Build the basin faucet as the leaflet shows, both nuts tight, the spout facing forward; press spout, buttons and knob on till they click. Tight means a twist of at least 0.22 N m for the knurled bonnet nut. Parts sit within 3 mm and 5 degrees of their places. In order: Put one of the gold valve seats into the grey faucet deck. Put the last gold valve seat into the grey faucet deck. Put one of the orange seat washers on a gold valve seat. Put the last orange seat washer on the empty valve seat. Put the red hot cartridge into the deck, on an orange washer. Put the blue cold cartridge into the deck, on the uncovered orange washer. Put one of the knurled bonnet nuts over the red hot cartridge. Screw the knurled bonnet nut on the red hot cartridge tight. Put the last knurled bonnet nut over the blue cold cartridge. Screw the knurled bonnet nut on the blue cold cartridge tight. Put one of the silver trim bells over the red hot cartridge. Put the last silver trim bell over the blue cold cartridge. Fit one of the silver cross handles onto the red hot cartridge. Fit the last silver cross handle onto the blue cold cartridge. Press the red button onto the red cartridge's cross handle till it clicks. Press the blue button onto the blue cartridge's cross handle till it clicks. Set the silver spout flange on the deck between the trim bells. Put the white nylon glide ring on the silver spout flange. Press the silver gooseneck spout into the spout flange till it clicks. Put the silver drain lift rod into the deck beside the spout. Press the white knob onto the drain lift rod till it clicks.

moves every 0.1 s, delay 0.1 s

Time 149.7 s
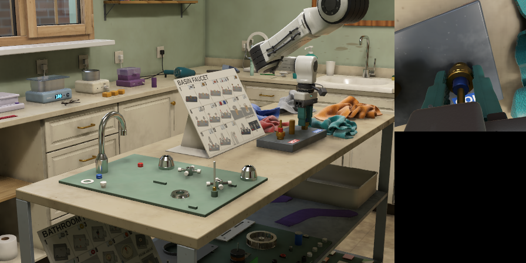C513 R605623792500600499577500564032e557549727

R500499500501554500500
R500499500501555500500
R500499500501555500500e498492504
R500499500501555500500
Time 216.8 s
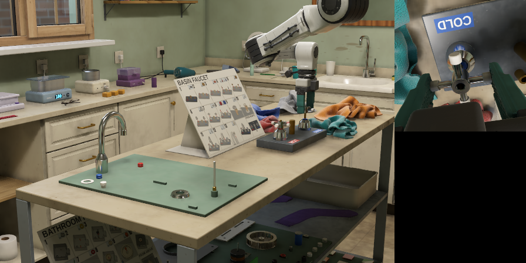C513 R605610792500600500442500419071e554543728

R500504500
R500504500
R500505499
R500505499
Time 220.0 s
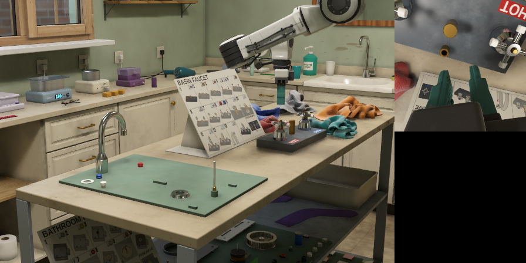C513 R576598771500600501491501400025e531543703

R469499477499482500500
R469500477500481500500e487502468
R469500477500481500500
R470500477499481500500
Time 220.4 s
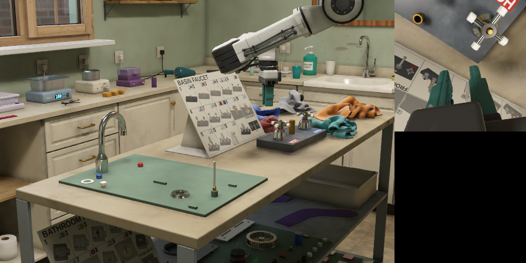C513 R562598761500600501519501402025e525545689

R470500477499481500500
R469501477500481501500
R469501477500481501500
R470501477499482500500
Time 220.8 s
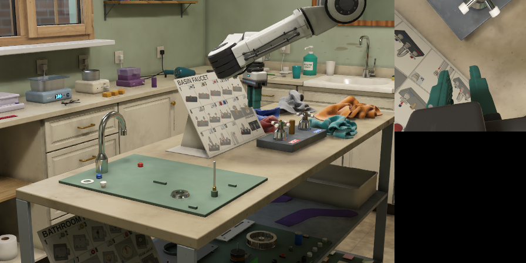C513 R549598750500600500546501411025e522547674

R470501478499482500500
R469501478500481500500
R469502477500481500500
R470502477500481500500
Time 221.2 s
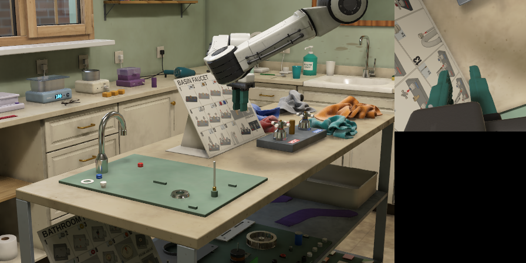C513 R535598741500600500569500428025e522549661

R470502477500481500500e501500474
R470502477500481500500
R469502477500482500500
R469503478500482500500
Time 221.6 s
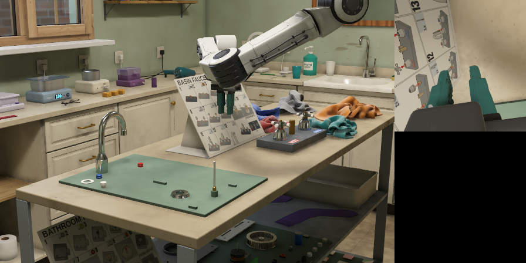C513 R522600731500600500587500451025e522550649

R470503477500481500500
R470503477499481500500
R470503477499481501500
R470504478500481501500
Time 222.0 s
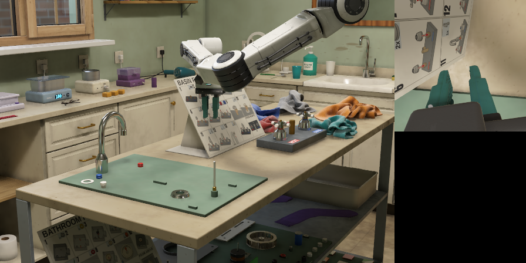C513 R509601721500600500597500477025e525551641

R470504477500481500500
R469504477500481500500
R470505477500481500500e502497489
R470506478500482500500
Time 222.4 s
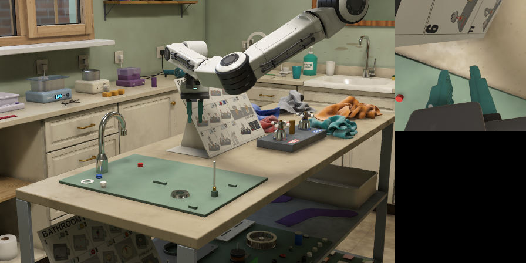C513 R496603711500600500600500506025e527552635

R470506478500482501500
R470507478500481501500
R470507477500481500500
R470508477500481500500
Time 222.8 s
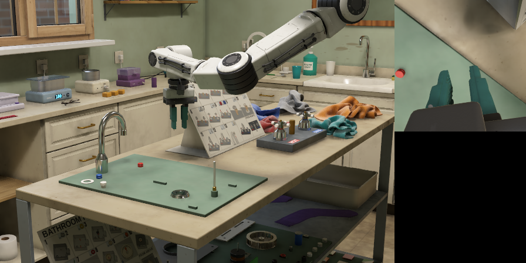C513 R482606701500600500594500534025e527551632

R471509478500481500500
R471511479500481501500
R471513479500481501500
R472516479500482500500
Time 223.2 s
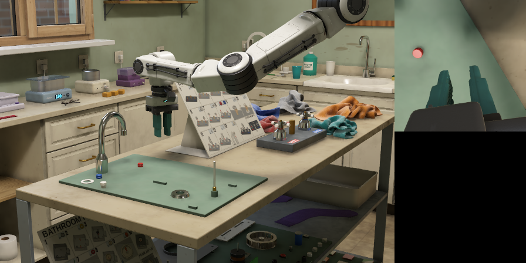C513 R469611691500600500581500559025e527551632

R474520479500482500500
R478525483499483501500
R483528487499485501500
R490525493500489501500
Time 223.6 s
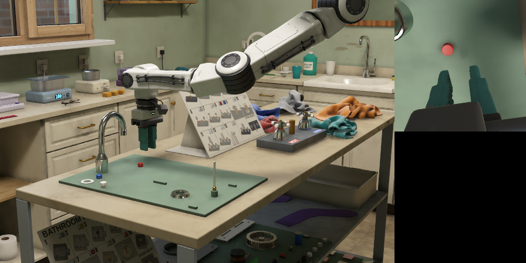C513 R459620683500600500562500578025e526551636

R496519497500493501500
R499509500
R500503500500499500500
R500500500
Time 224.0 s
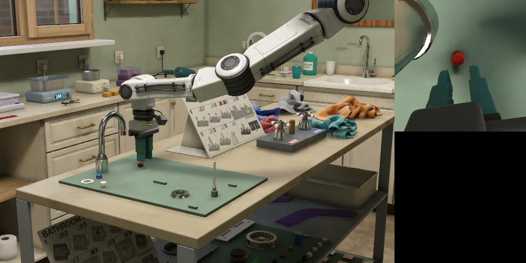C513 R457627682500600500555500584025e526553639

hold
R499500501
R496505503
R493509505
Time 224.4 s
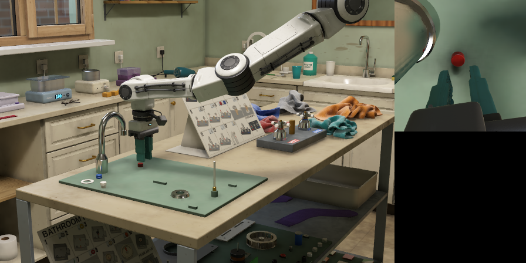C513 R456628682500600500555500584025e526553640

R495510504
R498508501
R500506500
R500504500
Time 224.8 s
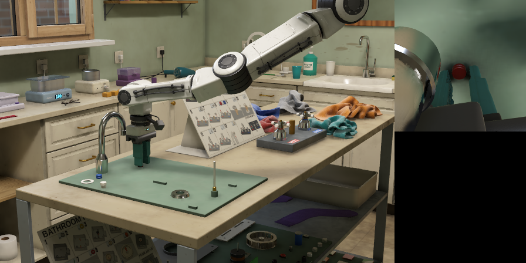C513 R455632683500600500555500584025e525553644

hold
hold
R500499500500500500484
hold
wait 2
